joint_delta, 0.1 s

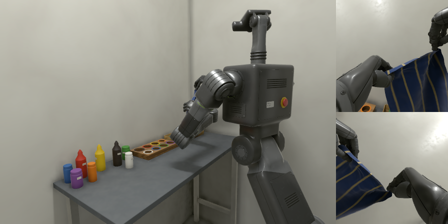R joints 56 48 -40 111 59 -38 -27, 570 -144 381, 82 15 -56, 19 84 51, 0, tips 10 50 122, 22 45 124, 0 54 128, -13 47 122, -28 49 110. L joints 38 8 -69 101 -60 -84 119, 523 -29 260, 93 -25 -28, -37 -63 -69, 0, tips 14 -52 119, 20 -58 126, 3 -53 124, -13 -50 122, -27 -52 109. Torso joints 392. Base. Camera -572 827 448, 84 -53 -16, -54 -84 -3

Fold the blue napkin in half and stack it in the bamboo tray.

R507506498466564502485500t509527484i497485492m504485493r500501500l500500500 L516509509522556514423500t505482490i500521492m501507497r500500500l500500500 B500500500
